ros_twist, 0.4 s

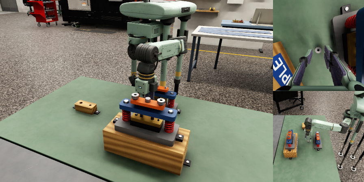R 663 394 48, 0 0 -100, -100 -2 0, 37. Base. Camera 1247 817 505, -69 -56 -46, -63 77 1

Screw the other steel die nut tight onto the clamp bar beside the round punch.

twist: {linear: {x: 0.000, y: 0.000, z: -0.025}, angular: {x: 0.00, y: 0.00, z: 0.00}}
gripper: {position: 0.037}
cmd_vel: {linear: {x: 0.000, y: 0.000}, angular: {z: 0.000}}
